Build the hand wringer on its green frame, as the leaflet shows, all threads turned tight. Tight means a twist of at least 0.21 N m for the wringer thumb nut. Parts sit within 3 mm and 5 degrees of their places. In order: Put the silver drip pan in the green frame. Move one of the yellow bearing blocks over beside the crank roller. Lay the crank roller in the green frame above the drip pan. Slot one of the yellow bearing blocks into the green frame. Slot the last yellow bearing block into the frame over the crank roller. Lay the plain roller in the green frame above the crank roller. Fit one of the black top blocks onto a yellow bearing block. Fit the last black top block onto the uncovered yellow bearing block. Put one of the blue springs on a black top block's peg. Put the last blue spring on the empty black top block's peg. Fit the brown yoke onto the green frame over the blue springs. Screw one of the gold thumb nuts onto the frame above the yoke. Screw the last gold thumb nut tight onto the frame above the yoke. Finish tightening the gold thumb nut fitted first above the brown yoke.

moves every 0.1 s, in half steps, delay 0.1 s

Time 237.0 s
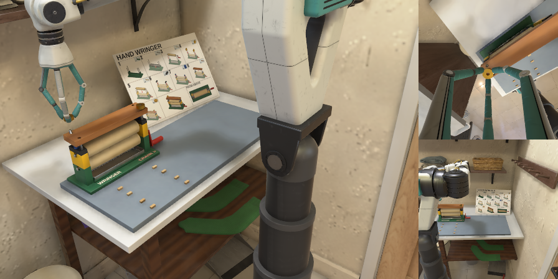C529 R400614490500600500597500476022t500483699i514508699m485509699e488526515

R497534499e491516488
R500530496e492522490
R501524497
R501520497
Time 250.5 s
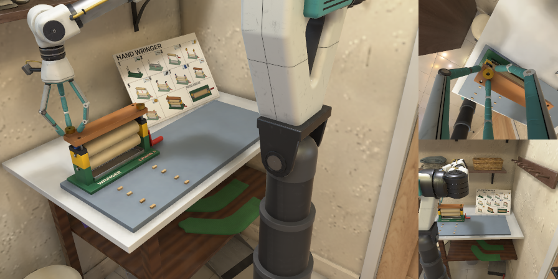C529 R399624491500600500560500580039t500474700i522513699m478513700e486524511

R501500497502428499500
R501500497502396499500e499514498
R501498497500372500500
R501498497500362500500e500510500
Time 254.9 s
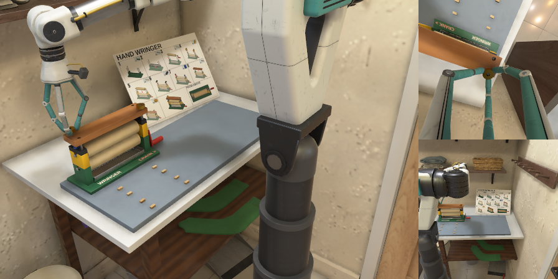C529 R399624491500600500426500433022t500483699i515509699m485509699e487530513

R501496497500636500500
R501496497500636500500i485493494e499494496
R501496497500636500500
R501496497500636500500t500511497i483492494m513489495
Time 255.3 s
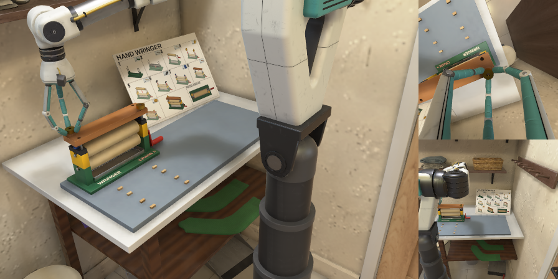C529 R399624491500600500400500505022t500483699i515509699m485509699e487529512

R501496497500634500500t500512496i483491493m514488494e493494492
R501496497500634500500
R501496497500636500500t500513496i482490493m515488494
R503496497500636500500t500515495i480489492m517487493e496494495
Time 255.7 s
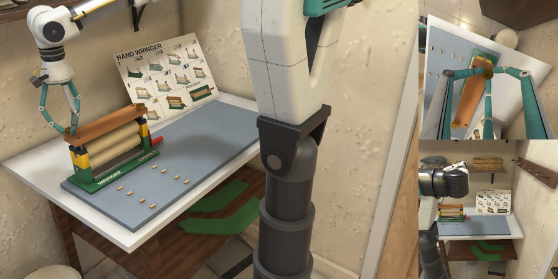C529 R399624491500600500433500574021t500483699i515509699m485509699e486527512

R503496497500636500500t500512496i483491493m514489494
R503494497502636499500t500510497i486493495m511490496e495490491
R503494497502636499500
R503494497500628500500t500512497i483491494m513489495
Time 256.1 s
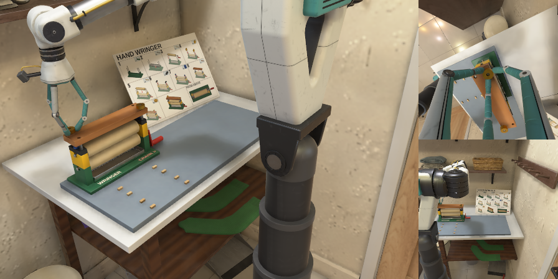C529 R399625491500600500514500599022t500483699i515509699m485509699e486526512

R503496497500592500500t500514496i481490493m515488494e495494493
Rt500516495i479489492m517487493
Rt500514495i483491493m514489494
R500496496500506500500t500511497i486493495m510491496
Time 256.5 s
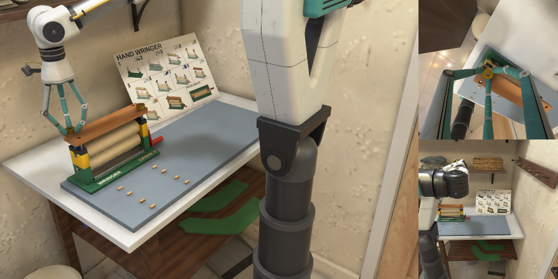C529 R399625491500600500559500580021t500483699i514509699m486508699e486525511

Rt500513496i484491494m512489495
Rt500511497i486492495m510490496
Rm511490495
Rt500505499i493496498m506495498
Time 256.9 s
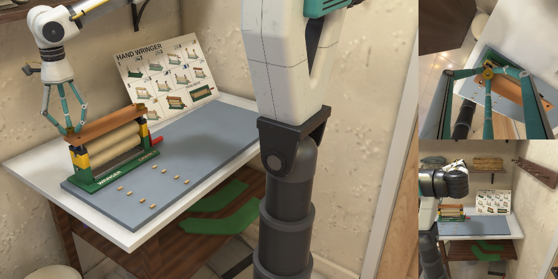C529 R399624491500600500561500579021t500483699i514509699m485508699e486524511

Rt500500499i499500500m501500500
Rt500499500i501500500m499500500
Rt500499500i501501500m499500500
Rt500498500i501501499m498500499
Rt500497500i501501500m498501500
Rt500494500i505503500m494503500
Rt500495500m495503500
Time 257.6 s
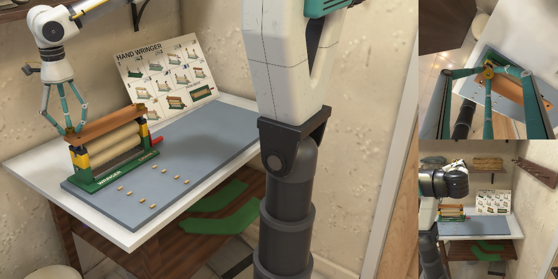C529 R399624491500600500561500580029t500478699i518511699m482510699e485524511

Ri504502500
hold
R501498497500490500500t500499500
R501498497500476500500
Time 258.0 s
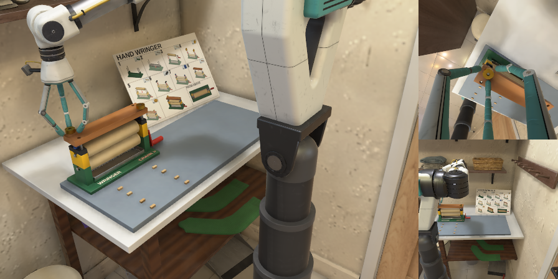C529 R399624491500600500560500580039t500474699i522513700m478513699e485524511

R501498497500446500500
R501500497500410500500e502506499
R501500497501382502500
R501498497501366502500
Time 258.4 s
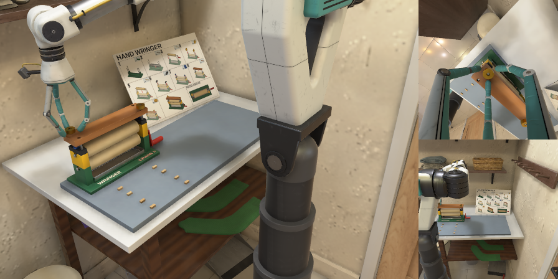C529 R399624491500600500537500593039t500474699i522513700m478513699e486525511

R501498497500360500500
R501498497500358500500e497512497
R500498496502358499500
R500498496500358500500
